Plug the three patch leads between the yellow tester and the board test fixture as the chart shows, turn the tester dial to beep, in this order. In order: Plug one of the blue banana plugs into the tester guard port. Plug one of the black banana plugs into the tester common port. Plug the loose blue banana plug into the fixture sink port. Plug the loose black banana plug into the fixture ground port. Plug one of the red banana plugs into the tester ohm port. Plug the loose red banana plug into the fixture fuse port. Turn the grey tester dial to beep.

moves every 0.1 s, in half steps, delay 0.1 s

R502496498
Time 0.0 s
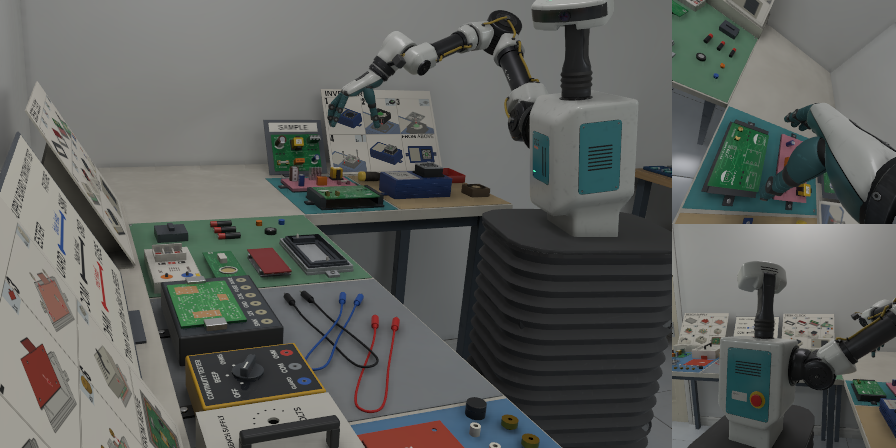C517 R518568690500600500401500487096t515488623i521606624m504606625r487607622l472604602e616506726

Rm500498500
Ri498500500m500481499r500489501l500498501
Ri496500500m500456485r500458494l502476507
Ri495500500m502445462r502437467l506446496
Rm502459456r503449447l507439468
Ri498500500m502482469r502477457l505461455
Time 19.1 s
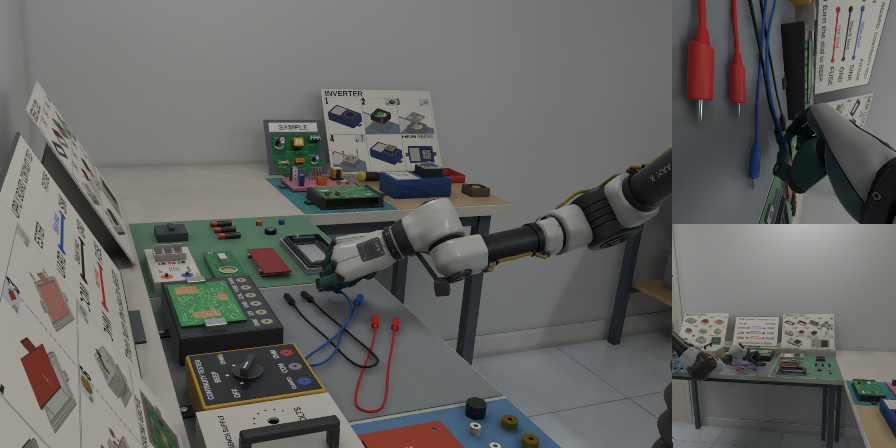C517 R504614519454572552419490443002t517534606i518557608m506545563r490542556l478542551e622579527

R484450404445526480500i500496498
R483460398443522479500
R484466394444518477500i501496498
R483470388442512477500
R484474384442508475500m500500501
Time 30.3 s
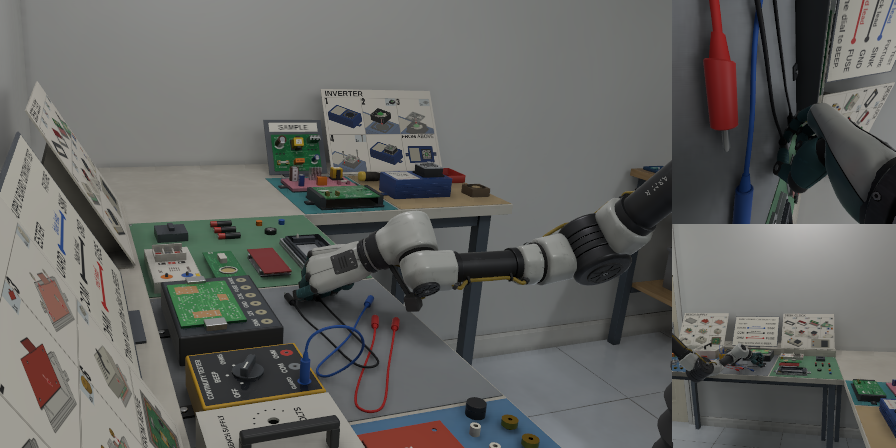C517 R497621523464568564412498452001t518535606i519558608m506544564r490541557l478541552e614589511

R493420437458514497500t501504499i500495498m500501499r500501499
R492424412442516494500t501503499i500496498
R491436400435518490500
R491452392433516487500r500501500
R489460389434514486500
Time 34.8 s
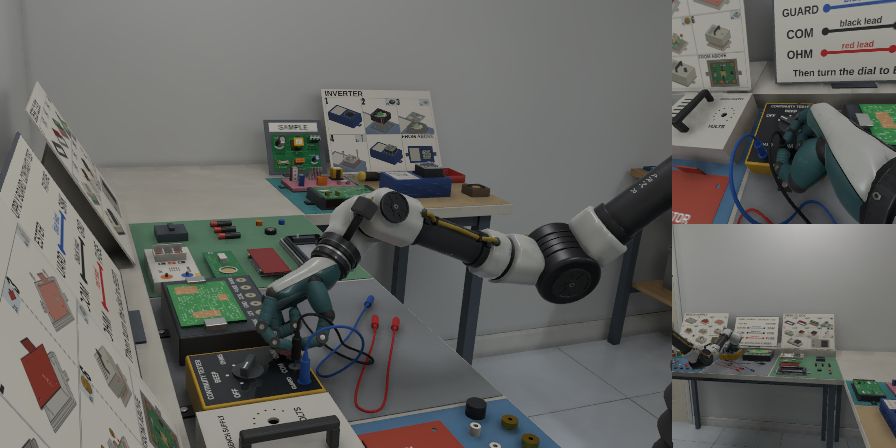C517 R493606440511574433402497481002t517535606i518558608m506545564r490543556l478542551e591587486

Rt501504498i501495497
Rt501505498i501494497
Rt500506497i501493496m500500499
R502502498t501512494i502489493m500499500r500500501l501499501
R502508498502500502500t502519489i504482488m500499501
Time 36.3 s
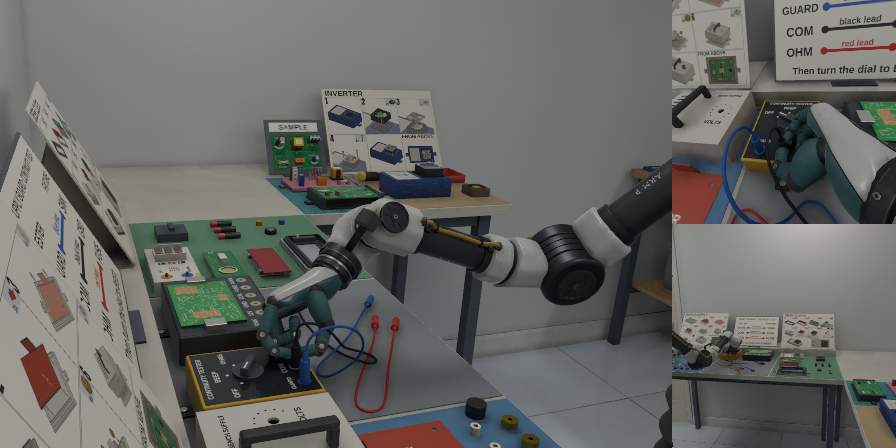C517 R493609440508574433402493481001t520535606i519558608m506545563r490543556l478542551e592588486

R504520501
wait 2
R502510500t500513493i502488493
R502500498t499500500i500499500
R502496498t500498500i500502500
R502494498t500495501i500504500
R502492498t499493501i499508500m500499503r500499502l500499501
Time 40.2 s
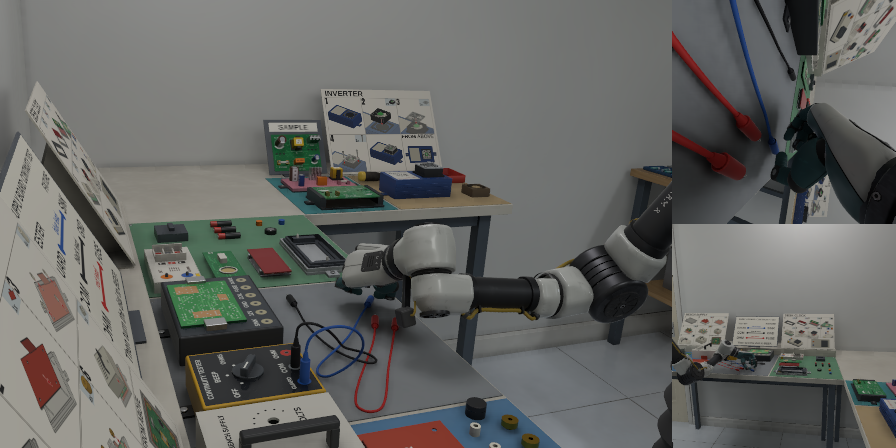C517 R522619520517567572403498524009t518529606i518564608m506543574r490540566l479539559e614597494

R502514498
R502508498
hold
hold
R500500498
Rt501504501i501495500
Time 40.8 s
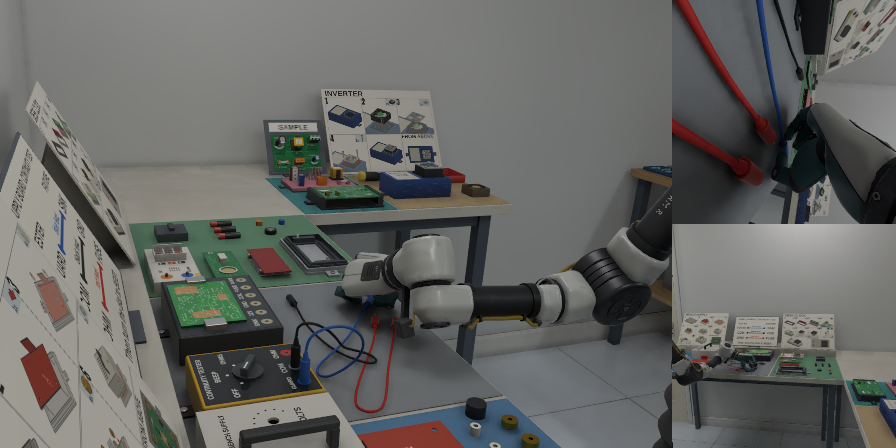C517 R522622520517567572403498525009t517530606i518564608m506543574r490540566l479539559e615598493

Rt501504500
Ri501494500
Rt501503500i501494500
hold
Rt500498500i501494499
Rt500497500i501493499
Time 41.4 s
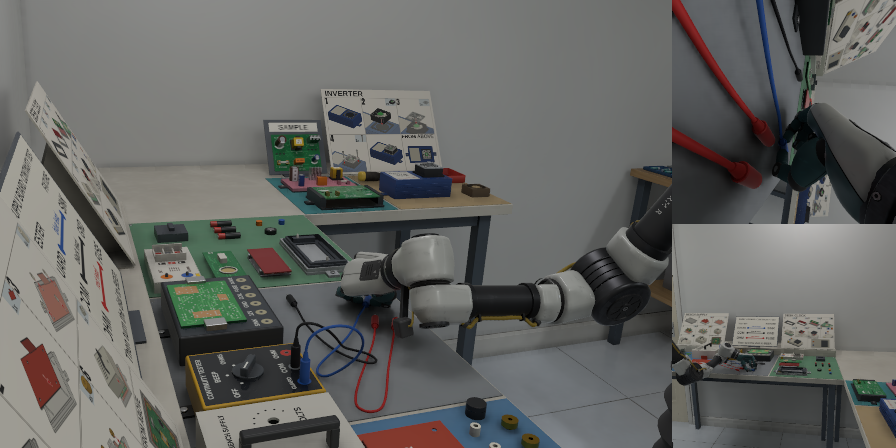C517 R521621520517567572403497525002t518534607i518560609m506543574r490540566l479539559e614598493

Rt500499499i500498498
Rt500504498i500496497m500500499r500500499l500500499
Rt500508496i501493495m500500497r500500497l500500497
Rt501509496i502491495
Rm500500497r500500497l501500497
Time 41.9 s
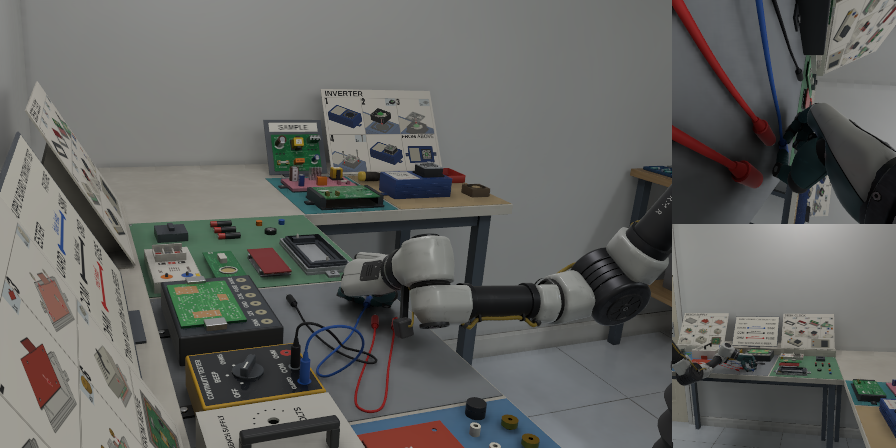C517 R522622520517567572403497525001t517534605i518557608m506543573r490540565l479539558e614598493

Rt501508497i502490495m500500497r500500497l501501498
Rm500500497l501501498
Rm500500497r500500497l500500498
R504502499m500500497l500500498
Rm500500497r499500497l500500498
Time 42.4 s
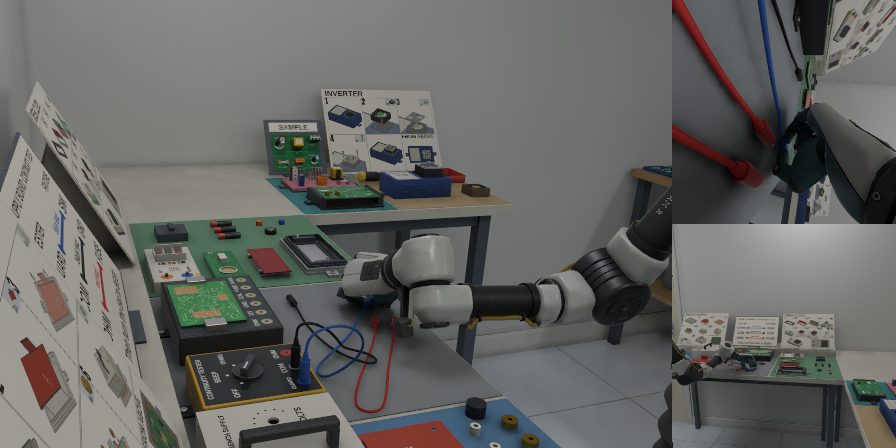C517 R522622520517567572403497525001t518534606i519557608m507543568r491540561l479540554e614598493

hold
Rm500500497r500501498l500501498
hold
hold
R502484498498500500500m500501499r499501499l500501499
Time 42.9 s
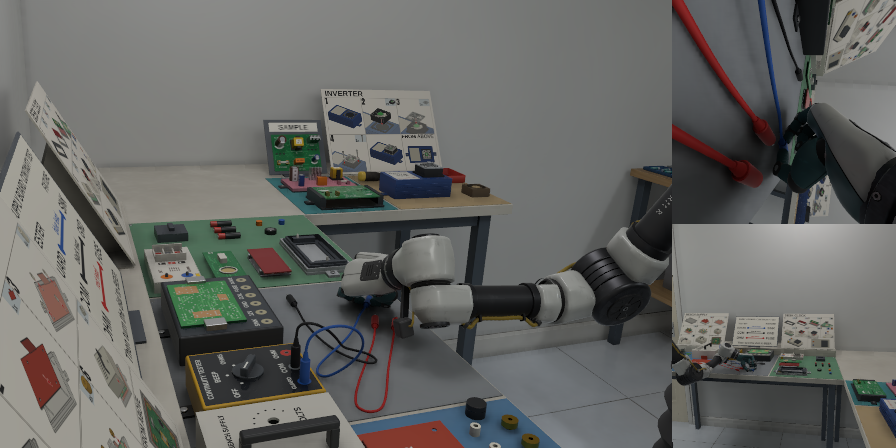C517 R522622520517567572403497525001t518534606i519557608m507543564r490541557l479541551e615598493

R497464493494500501500
R480434479479500510500t501507497i502491495m500502499r499501499
R461416461463498519500t500504498i501494496r500502499
R444418445447498525500t500503498i501494497
R440434436439498526500i500495497r500501500
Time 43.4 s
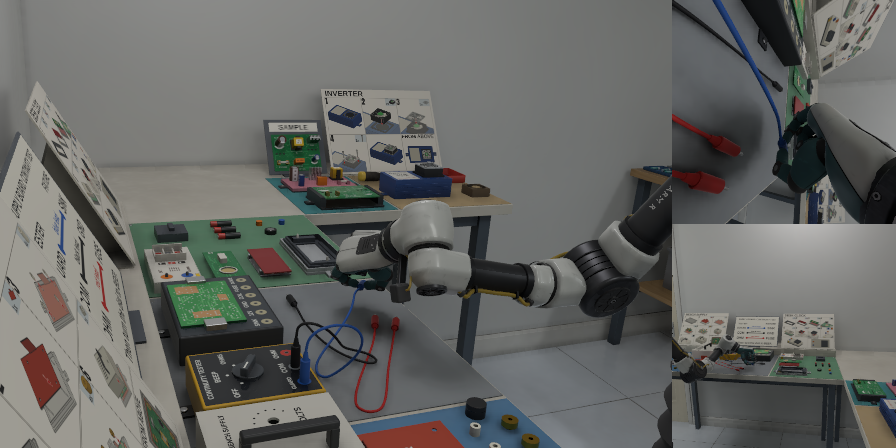C517 R517611515511579560403494525002t518534606i519557608m507545563r490543556l478542551e611596495

R439450433437500525500m500499501l500500501
R441458434435502525500
R441466434435504525500t500504498i501493496
R443470434436504523500t500505498
R443476432434504522500t500506497i502492495m500501499
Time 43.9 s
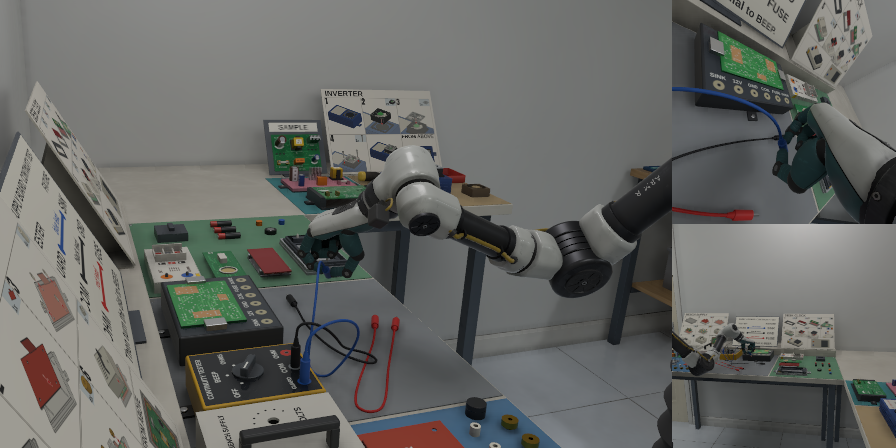C517 R501602498492599513406488531002t518534606i518557608m507544563r490543556l478542551e601589498

R445480433434504520500t500508496i502491495
R447486435433504518500i502490494
R450492438435504517500
R452502440435506517500
R455512443440506513500
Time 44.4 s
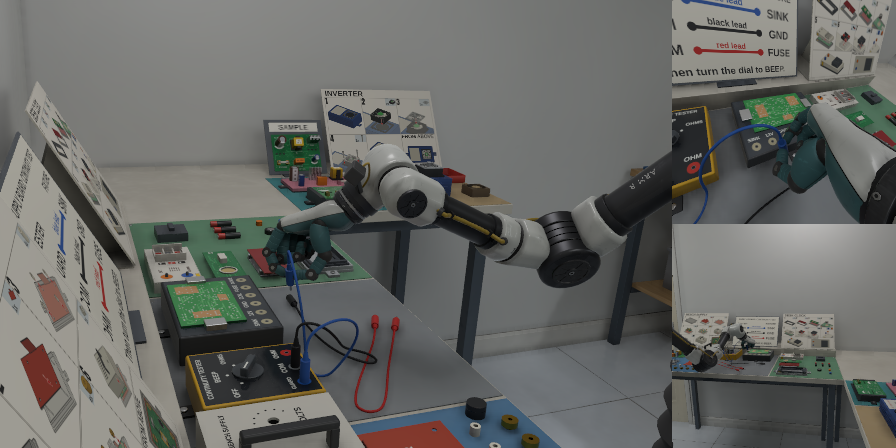C517 R487598480477589462408493539002t518534606i518557608m507545562r490543556l478542551e596586499

R468524458455504511500
R483528474472502506500
R496522489
R501508496t500506497i501493496r500500499l500500499
Rt500503498i501495497
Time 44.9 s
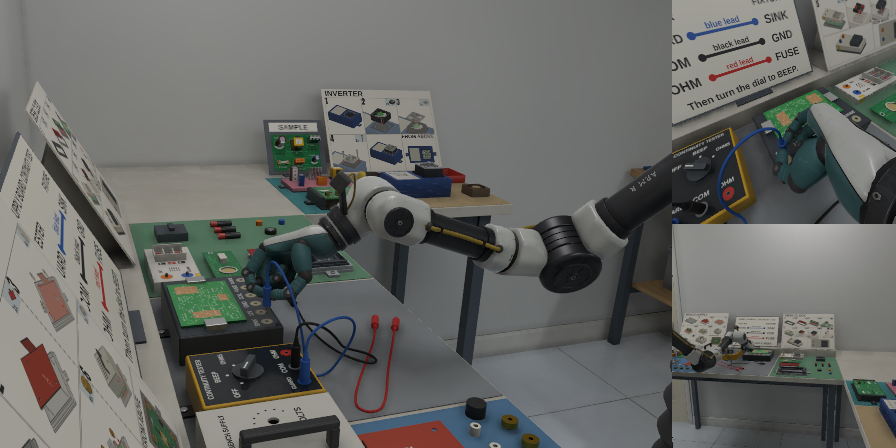C517 R480603472471574439409499542002t518534606i518557608m507545562r490543556l478542551e596587496

Rl501500500
Rm500499501r500500501
R502500498498500502500
R504506501496500501500
R504510501
R504508501498500500500
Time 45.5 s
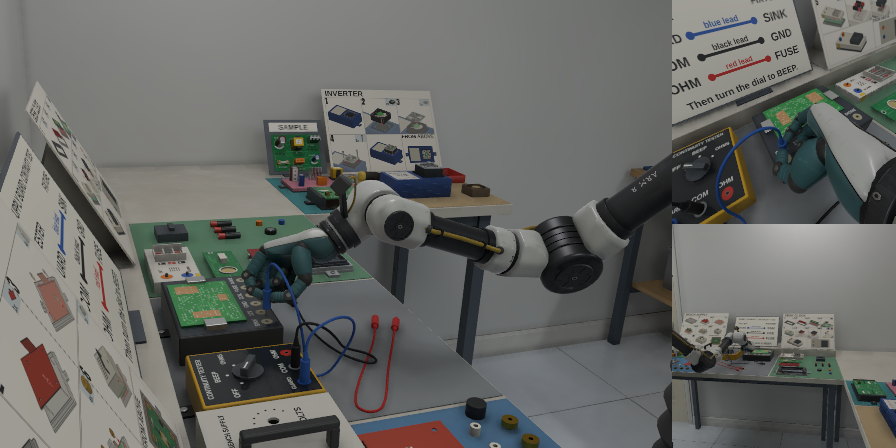C517 R480604472471573438410500543002t518534606i518557608m507544563r490543557l478542551e597587497

R502504498
R502504498
R502504498
R502504498
R504502499
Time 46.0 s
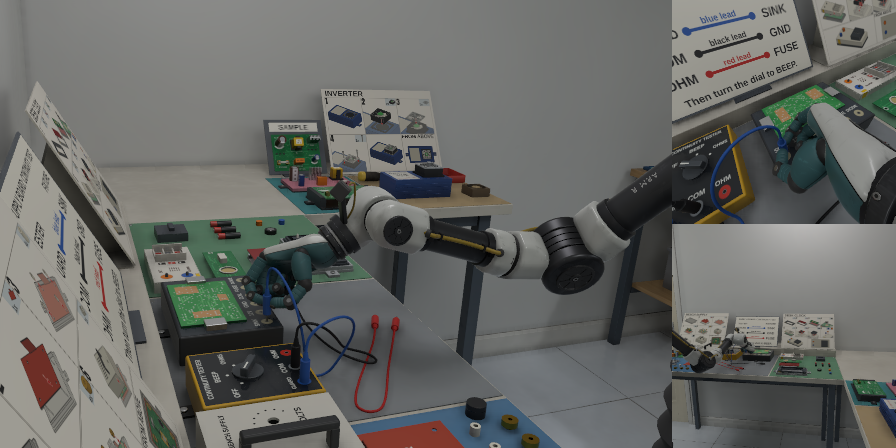C517 R480606472471572438409500542002t518534606i518557608m507544563r490543557l478542551e597587496

hold
R502500498t499504498i501494497
Rt499505498i501493497r500500499
Rt500506497i502492496
Rt500507496i502491495
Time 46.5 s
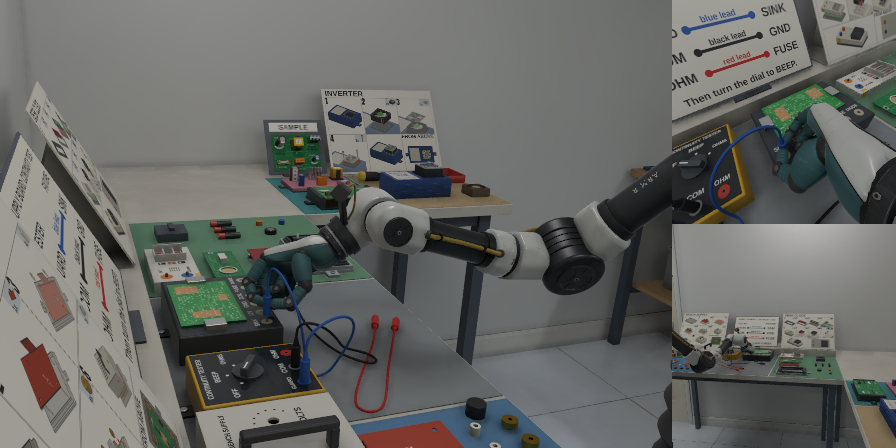C517 R480606472471572438409500543002t518534606i518557608m507544563r490543556l478542551e597588496

R502502498t501513493i503486491r500500501l500500501
R502506498t502521487i504480485m500500501
R504512501500500502500t502523485i505478483m500501500
R504516501i505477483r500500499l500500499
R504518499502500502500
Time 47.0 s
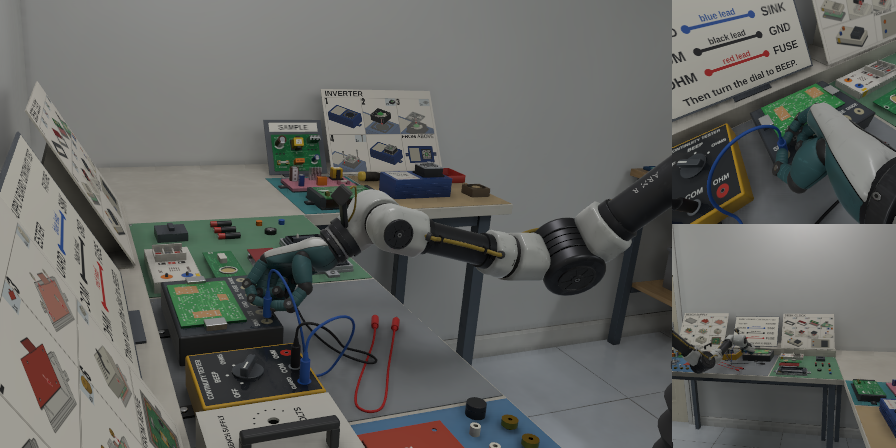C517 R481608472470572437409499543002t518534606i519557608m507545564r490543557l478542552e597588496

R504520499m500500499
R504524499
R502526500
R504528499502500498500
R504522499
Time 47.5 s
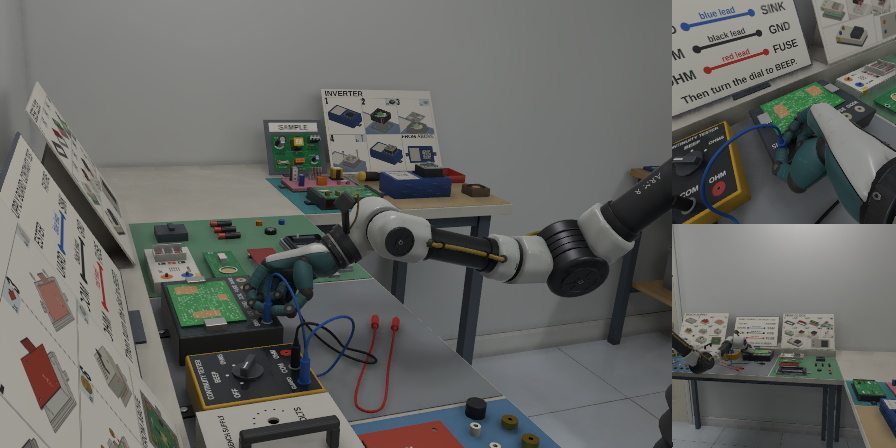C517 R481609473469572438409497542002t519534606i519557608m507545563r490543556l478542551e598588496

hold
R504520501500500498500
hold
hold
R502510498t500518489i503482488
R502502498t500507497i501493497
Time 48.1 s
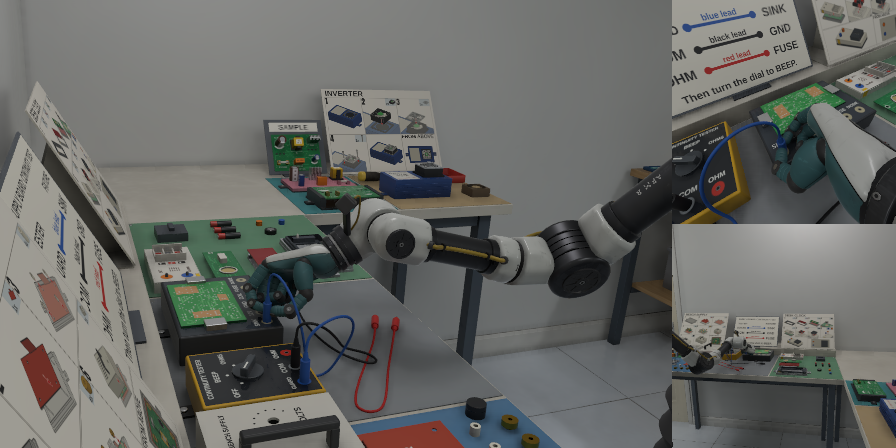C517 R481609473468572438409496542001t520534606i519557608m507545563r490543556l478542551e599589496

R502498498t500499500i500501500
R502494498t500496501i499503500
Rt500494501i499506500
R502490498t499492500i499509499m500499505r500499502l501499504
R507478506t498497499i499506499m500498507r500498506l500499503
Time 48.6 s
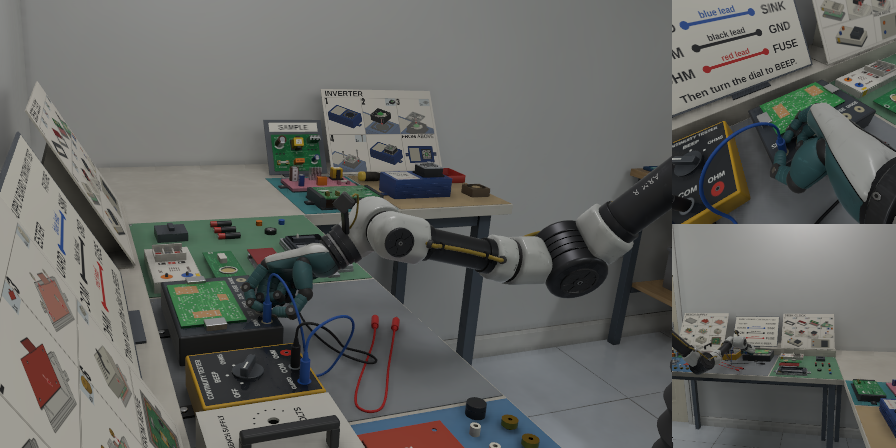C517 R481609473469572438409497542008t520529607i518561608m507545563r490543556l478542551e598589496

R510466519506498501500t498500500m500499508r500499504l501498506
R516456538521494505500t499502500m500500506l500500503
R519454553541488507500m500500504r500500502l500500503
R518464559556484508500m500500503l500500502
R513480554560482507500r500500502
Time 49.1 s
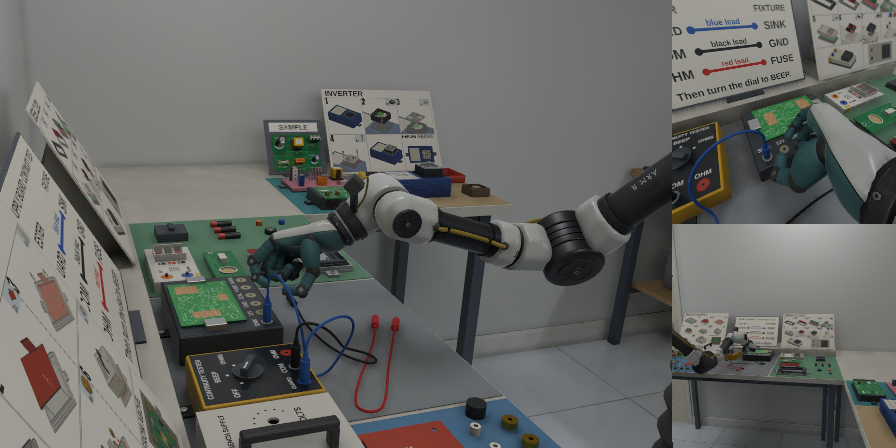C517 R483602481469581450408487537011t518528607i517566607m507543573r490541562l478540557e600586503

R510492547560482505500r500500502
R509496543562480505500r500500502l501500501
R509502543563480503500r500500502
R507506542563480501500
R507508542562482499500r500499501l500499501
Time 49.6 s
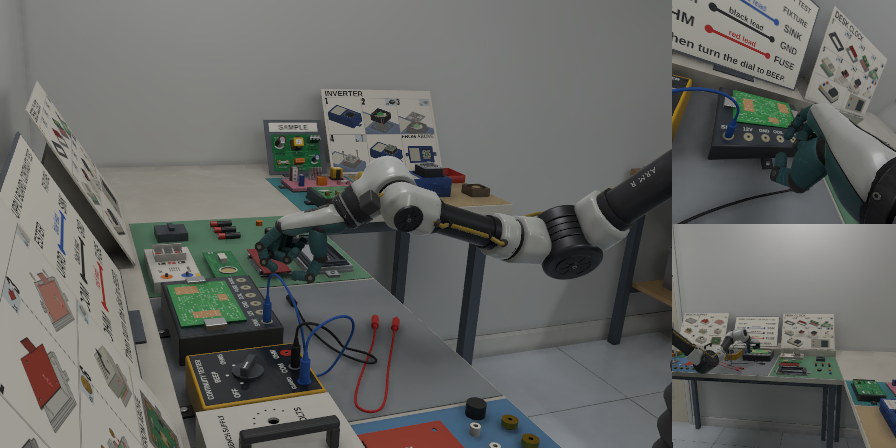C517 R485602494471595491405472511011t518528607i517566607m507543574r490541565l479540559e600585506

R506510540564480500500r500499501
R506514538562480497500
R506518538562480495500
R506518538561482493500
R506522538561482493500
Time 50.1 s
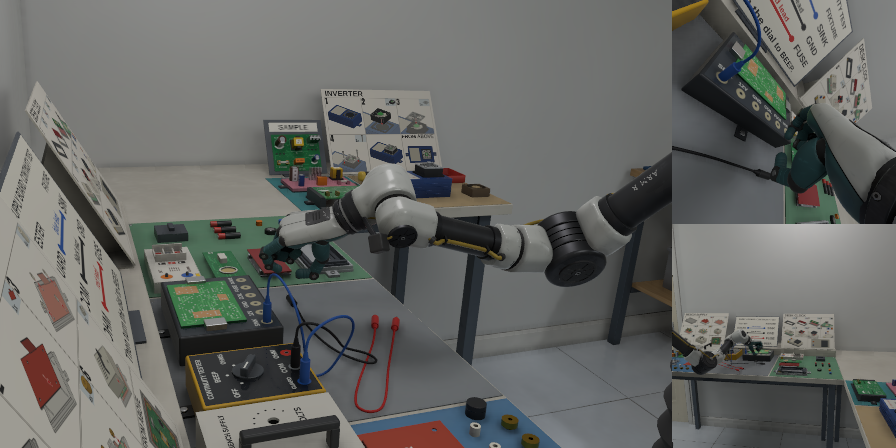C517 R486606506471589535405477481011t518528607i517566607m507543574r490540566l479539560e600587503

R506526536559482492500
R505530534555484492500
R505530526542488493500
R502526517528492496500
R502516509513496497500
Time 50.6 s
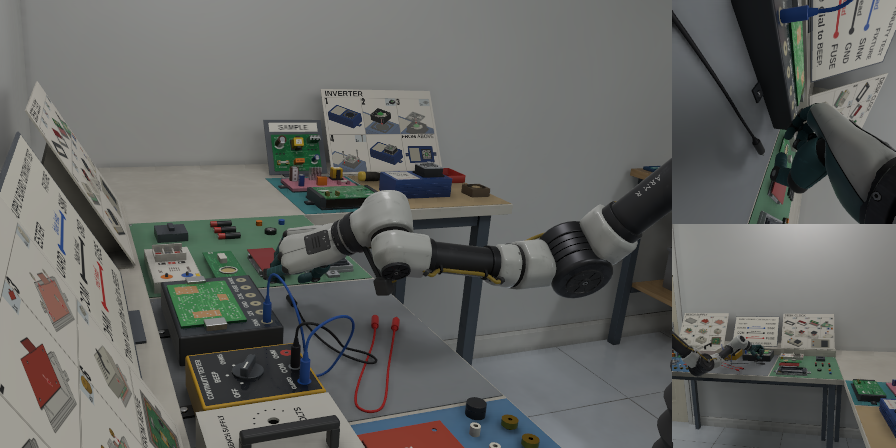C517 R487612515470569566407496463011t518528607i517566607m507543574r490540566l479539560e601589498

hold
hold
R502494498500500502500
hold
hold
R500502500500504500500t500502499i500499500
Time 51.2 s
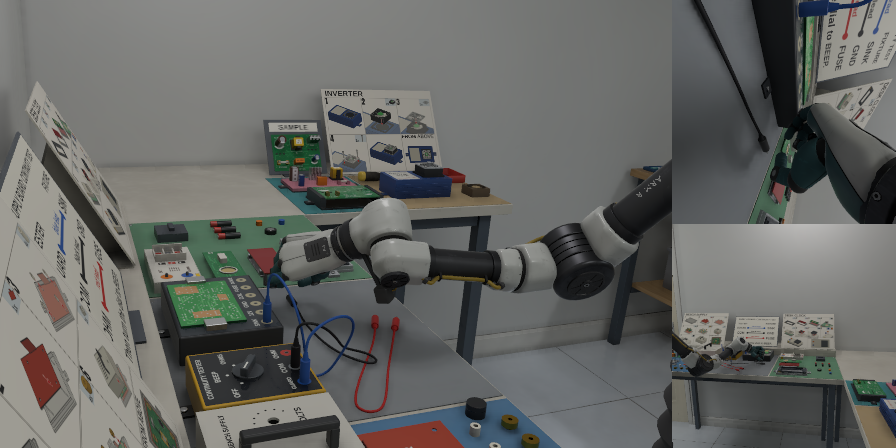C517 R487614516470567568408498461011t518528607i517566607m507543574r490540566l479539560e602590498

R500512502500506500500t500505498i501496499m500500498r500500498l500501498
R500522502500506500500t500502500i500498500m499500500r499500500l501500500
R502528500500504500500t500504499i500496499m500500498r500500498l500500498
R502526500t500498501i500501501m500500501r500500501l500500501
R502520498i500501501r500500501
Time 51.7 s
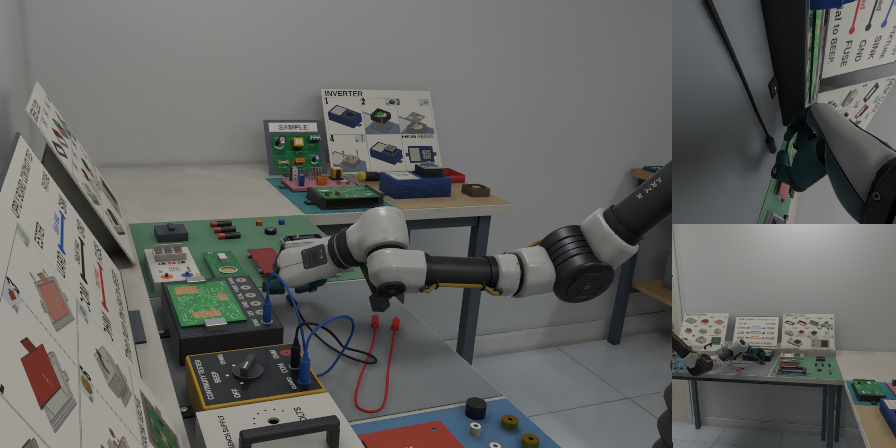C517 R487618517473567569406498465006t518532606i518563607m506543573r490540565l479539559e601590495

R502514500m500500502
R502506498
R502502498
hold
Rt500505500i500495500
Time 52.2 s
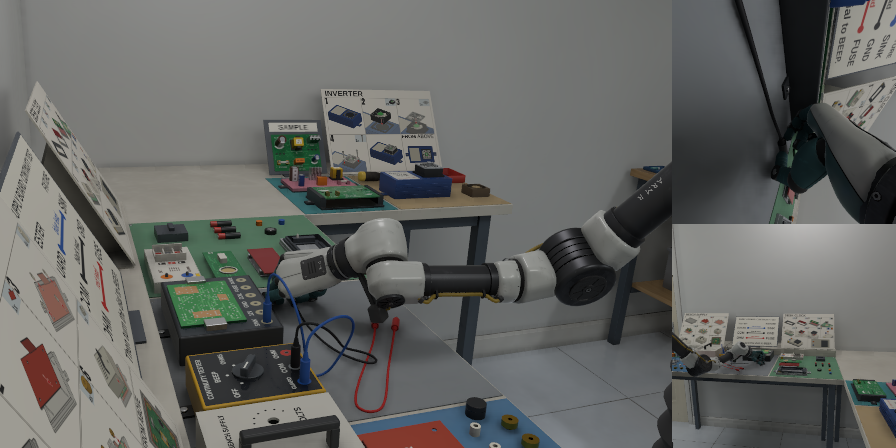C517 R487622517473567569406498465008t517530606i518564608m506543574r490540566l478539560e601591494

hold
Ri500495500
Rt501498500i501495500
Ri501495500
R502498500502502500500t500499500i500498499
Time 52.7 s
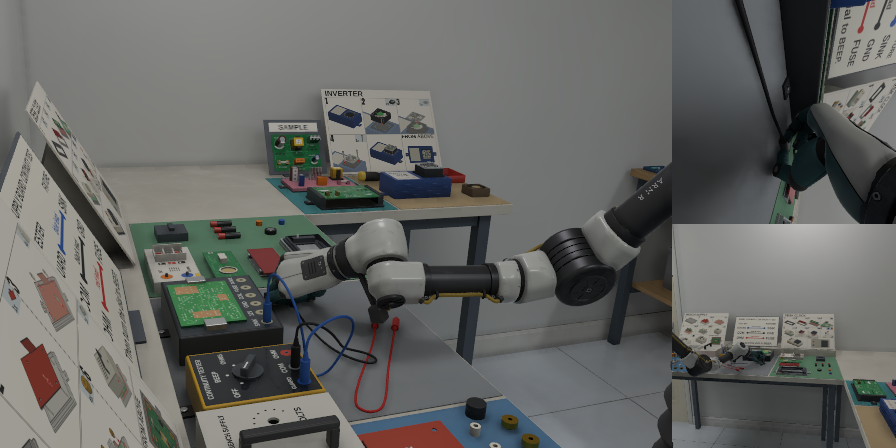C517 R487622517473567569406498465003t517533606i518559608m506543574r490540566l478539560e601591494

Rt501504498i501496497m500500498r500500499l501500498
Rt500508496i501494495m500500497r500500497
Rt501508496i502492495m500500497l501500497
Rt501509497i502491496m500500497r500500497
Rt501508497m500500497r500500497l501500497
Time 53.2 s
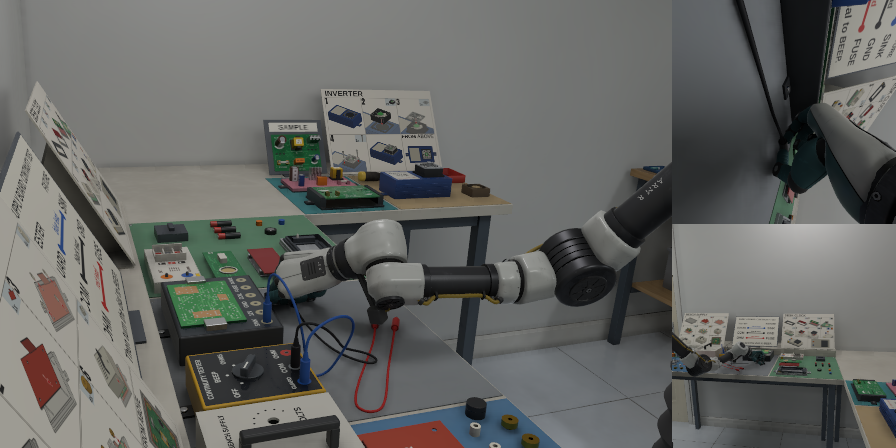C517 R487622517473567570406498466001t517534605i519557607m507543572r490540563l479539558e601591494

Rm500500497
Rt501509496i501490495m500500497r500500497l500500498
Rm500500497r500501497l500500498
hold
Rm500500497r500501498l500501498
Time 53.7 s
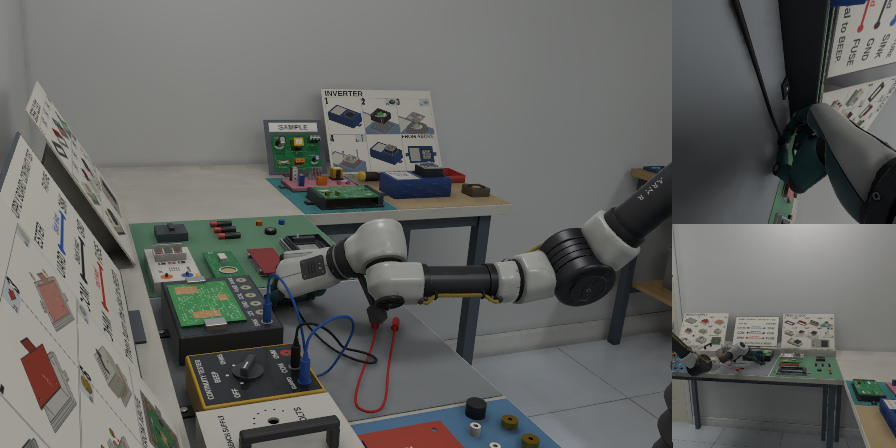C517 R486621517473566570406498466001t518534606i521557608m507544567r490540559l479539554e601591494

hold
R504498499
R505484497498500500500m500501498r500501499l500501499
R503466497494502501500
R496438489478506506500t501508496i499491495m500501499l500501499
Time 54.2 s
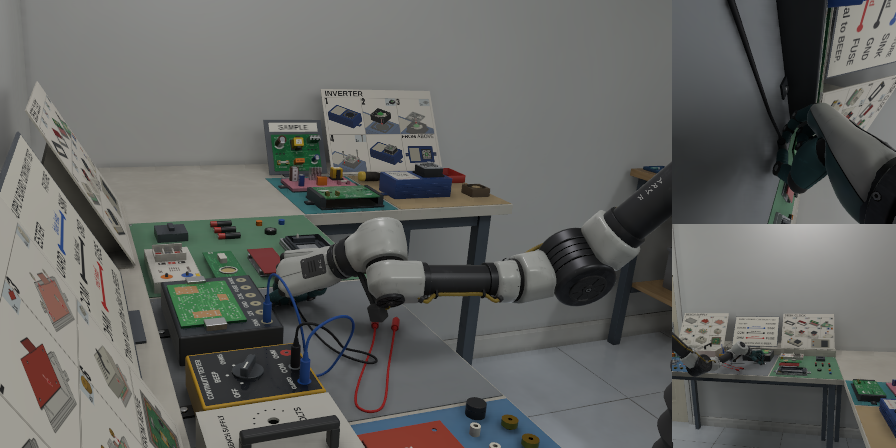C517 R487620517473567569406498466001t518534606i521556608m507544563r490541557l478541552e601591494

R492422482461512508500t501505498i499494497r499501499
R487424475449518509500t501504498i500495497
R488440473443520510500i501495497
R486452470439520509500m500500501
R486460470439520509500
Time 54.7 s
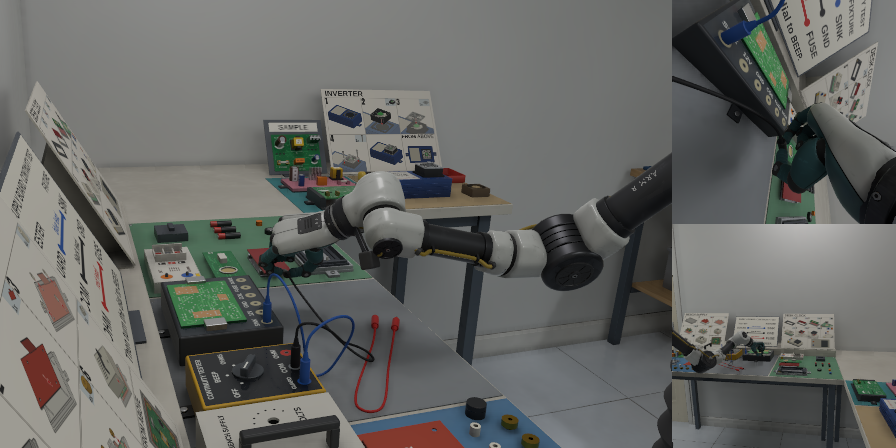C517 R484607511474586545404481481002t518534607i519556608m507545563r490542556l478542551e597587499

R486466468439520507500
R488472469439520505500
R489474467438520505500
R486476468440520503500
R487480466438520503500
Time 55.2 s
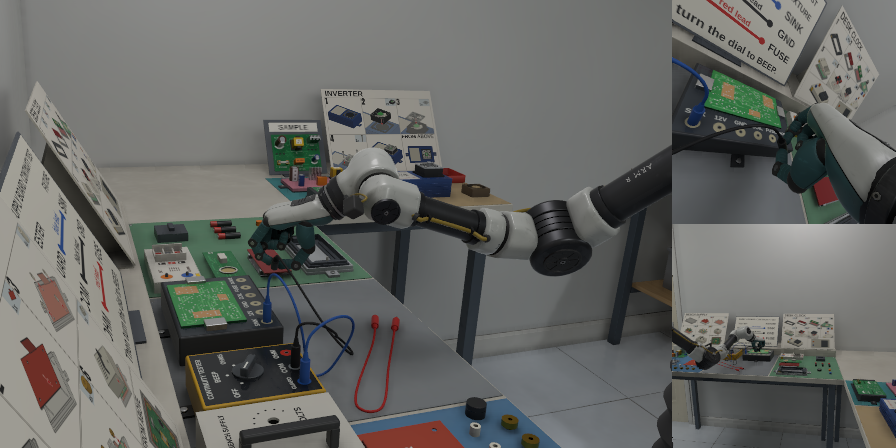C517 R480601502473596502404473510002t518534607i518556608m507545564r490542556l478542551e594582503

R487486466438518501500
R489490467437518499500
R489494467439516497500
R489500467439516497500
R491510467444514496500
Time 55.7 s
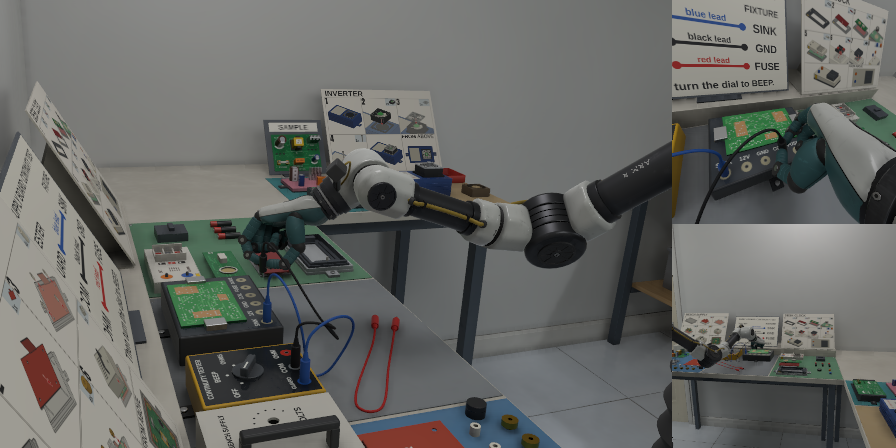C517 R476598493471586458407485535002t518534607i518556608m507545564r490542556l478542551e593580504

R495520476460510495500
R497526485476506497500
R501518494
R503506497
hold
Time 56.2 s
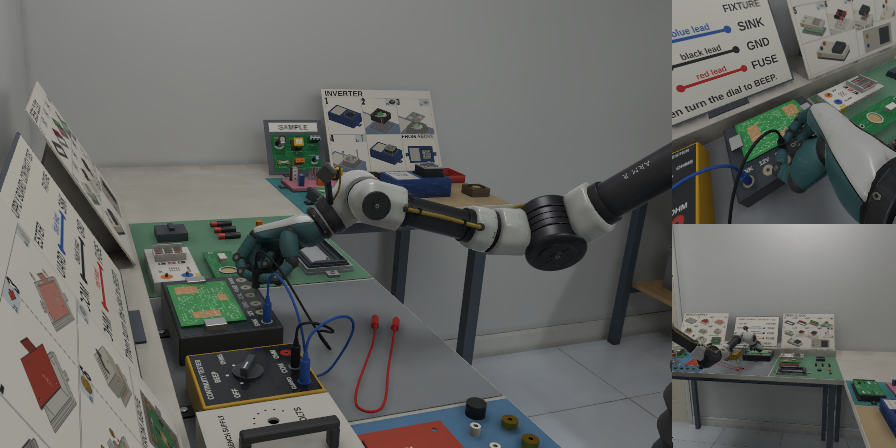C517 R475603488469574440410498543002t518534607i518556608m507545564r490542556l478542551e592580503

hold
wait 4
R502502498499500504500
R504510501498500508500
R504514501
R502508498499500504500
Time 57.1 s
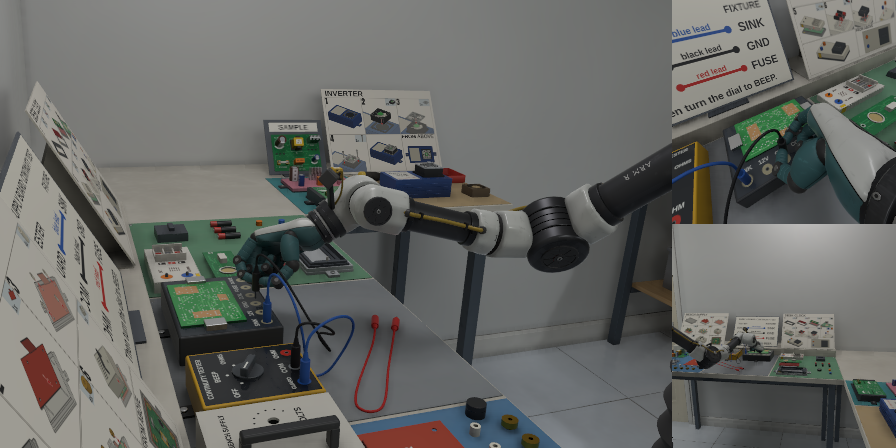C517 R475605488467572439410495543002t518534607i518556608m507545564r490542556l478542551e593581503

R502504498
R502504498
R504504499
R502504498
hold
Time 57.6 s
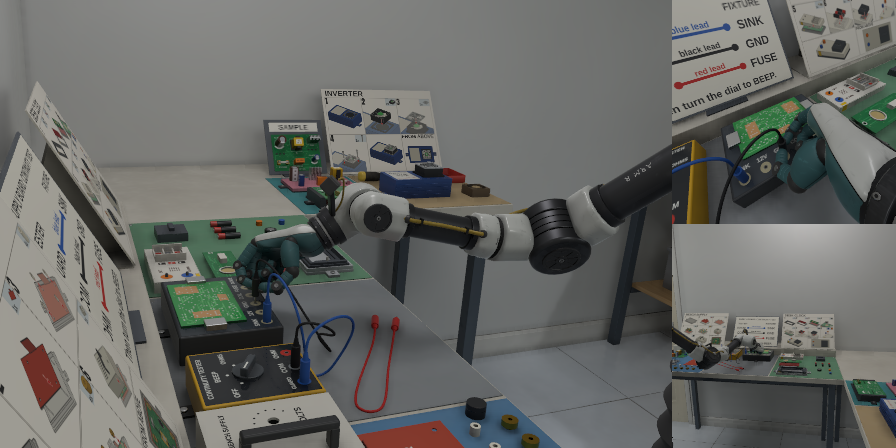C517 R475607488467572439410495543002t518534607i518556608m507545564r490542556l478542551e594582503

R502500498t499505497
hold
Rt499506497i501494497r500501500
Rt499507496i501493496m500500499
R502502498t500512493i503488493m500500501r500500501l501500501
